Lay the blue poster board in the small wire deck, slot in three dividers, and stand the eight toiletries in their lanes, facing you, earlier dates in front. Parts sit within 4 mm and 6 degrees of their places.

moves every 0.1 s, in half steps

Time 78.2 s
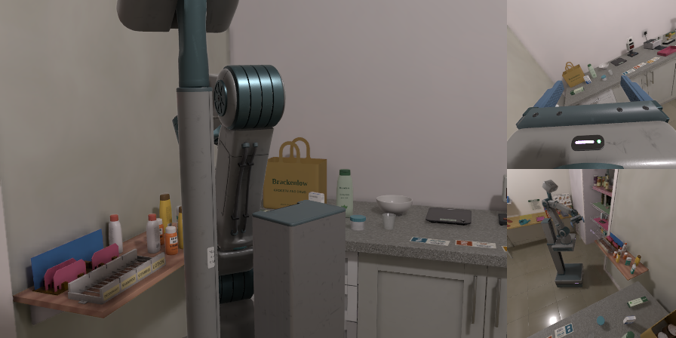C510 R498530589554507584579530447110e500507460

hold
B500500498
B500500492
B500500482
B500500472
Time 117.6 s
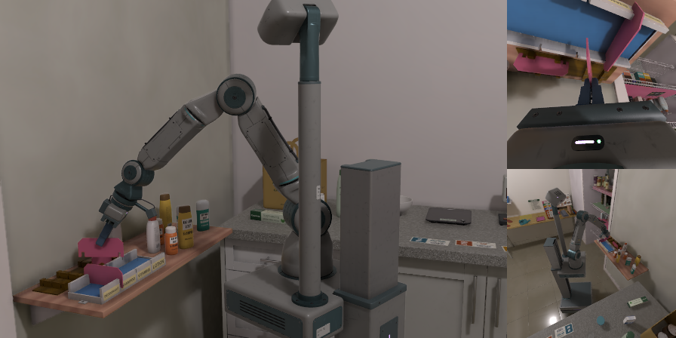C510 R391614608449586501497499400002e491510597

R532514507502536499500
R532516507502534499500
R532516507501530502500
R530516508501524502500
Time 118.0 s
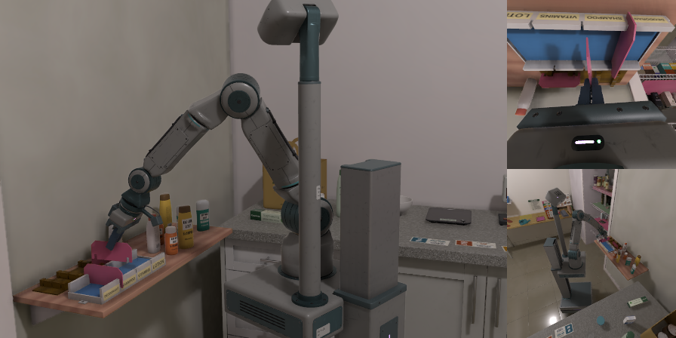C510 R398617610450586515472500404002e493511585

R526516508500516500500
R519516505499508498500
R513510502499504498500
R505504501
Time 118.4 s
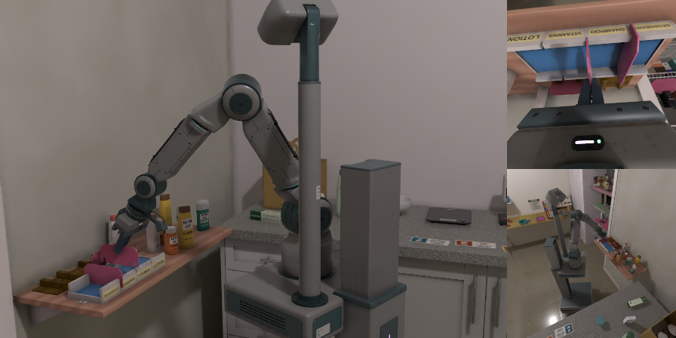C510 R402620611452586519464500407002e494511581

hold
hold
R498504504
R499510505499502498500
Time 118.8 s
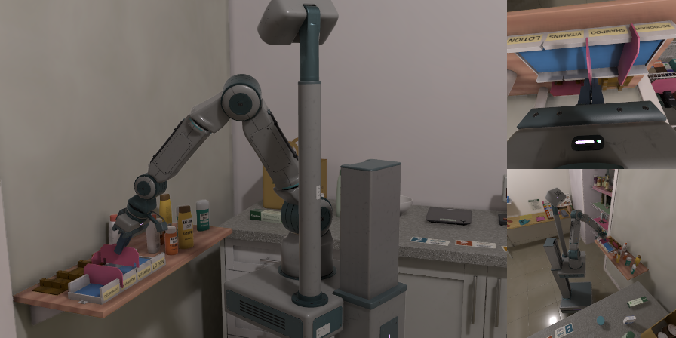C510 R402621611452586519464500407002e494511581

R499516505
R498520501499500498500
R500522500
R500522500
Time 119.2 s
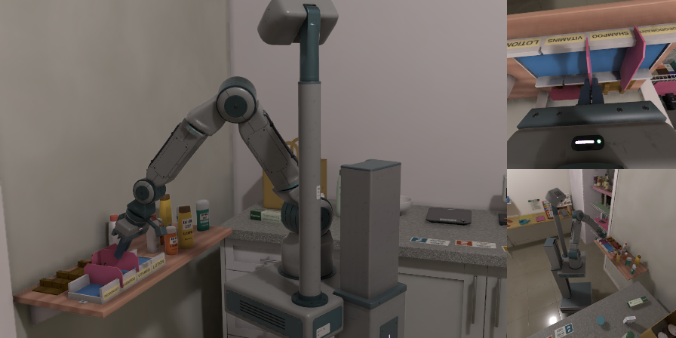C510 R402625612454587518463500407002e490513582

R501522502
R502518499
R500510500
R500504500500500500514
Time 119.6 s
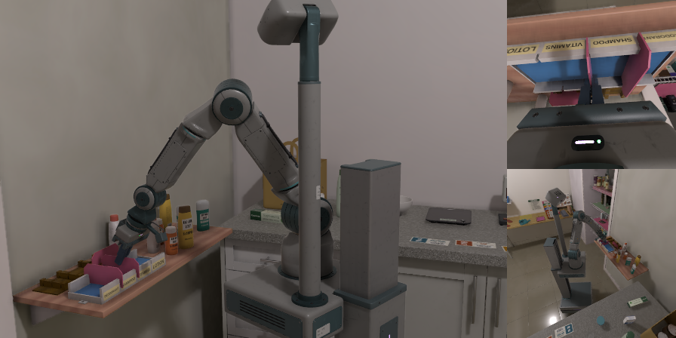C510 R402629612454587518463500407002e488514583

hold
hold
hold
hold
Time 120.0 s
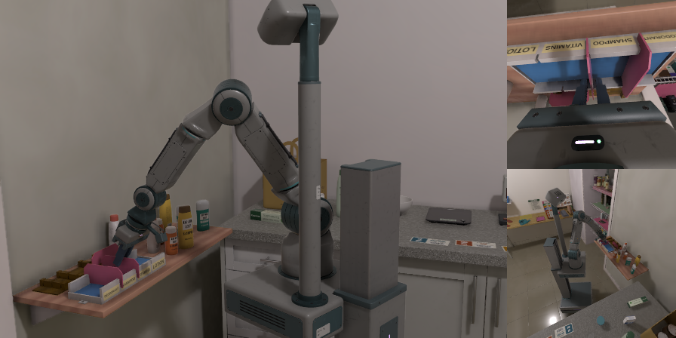C510 R402629612454587518463500407016e488514583

hold
R503484498
R508468498
R511456498501494497500
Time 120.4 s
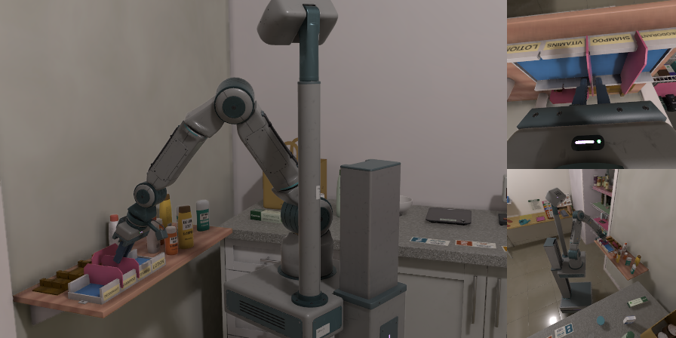C510 R402625611454587518463500407016e491513582

R508454505501488495500
R500460512500478493500
R496470516501470490500e509486546
R492478521500466488500
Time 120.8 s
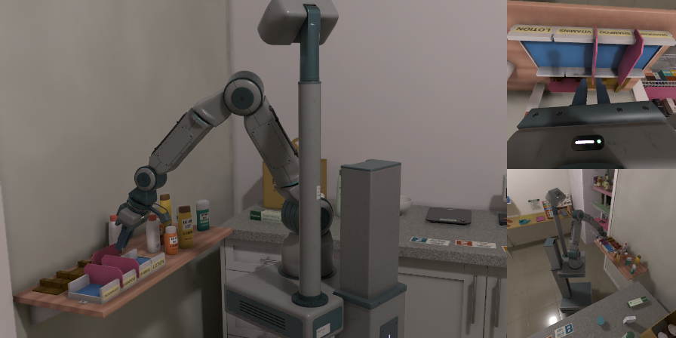C510 R403617614456589512478502402016e495509589

R489482521500464488500
R488486523501464490500
R487490524500462493500
R486496523499462494500
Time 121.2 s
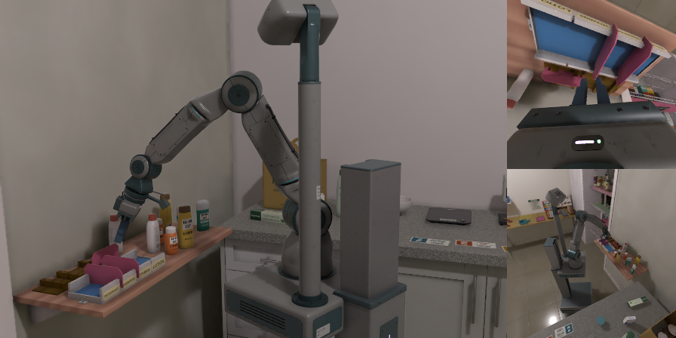C510 R400614618461592501506503400016e493508600

R484498524499462494500
R484500524499462494500
R483504522497462495500
R481506523496462498500
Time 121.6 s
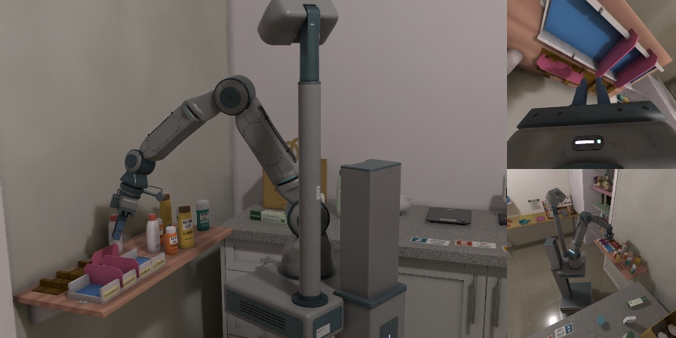C510 R397614623466593489534501406016e488511609

R482508525497462499500
R483508522497462499500
R483508522496462500500e470524532
R483510522494462501500
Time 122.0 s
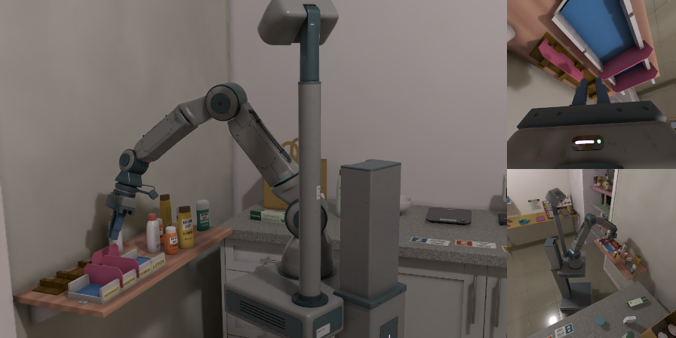C510 R393615628471593477560499420016e482516617

R484512519495462503500
R483512522495464503500
R483512522493464504500
R485512521492464507500
